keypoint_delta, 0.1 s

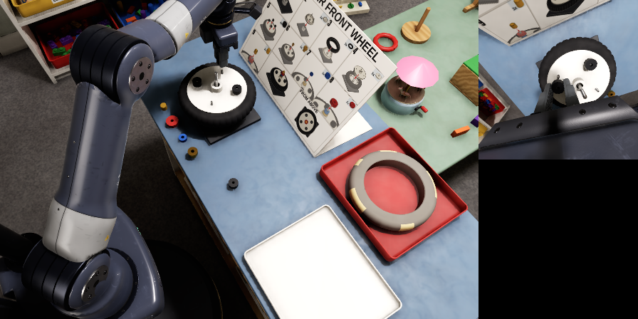R -44 701 673, -1 100 -1, 41 0 -91, 24. Base. Camera 843, 0 88 47, 100 0 0

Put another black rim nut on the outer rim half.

R501502500509501479490501521 B500500500
